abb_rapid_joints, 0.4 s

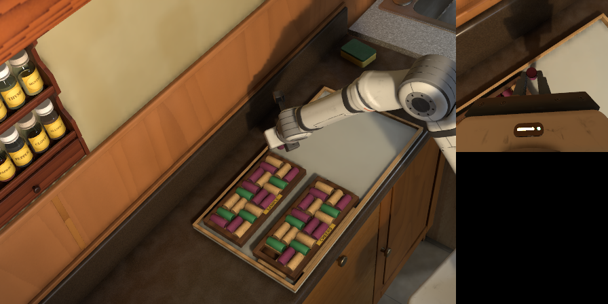R joints -15 26 108 -52 27 79, 666 80 979, 54 -22 -81, -36 -93 2, 21. Torso joints 475. Base. Camera -170 787 2174, 56 -36 -74, -66 -74 -14
MoveAbsJ [-14.9,25.9,107.6,-52.4,26.6,79.3], vmax, fine, tool0;
g_MoveTo 20.7;
Set_torso [474.8];
Set_base [0.0,0.0,0.0];

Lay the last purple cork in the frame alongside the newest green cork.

MoveAbsJ [-18.0,24.5,97.8,-21.1,46.7,46.3], vmax, fine, tool0;
g_MoveTo 14.8;
Set_base [0.1,0.0,0.0];
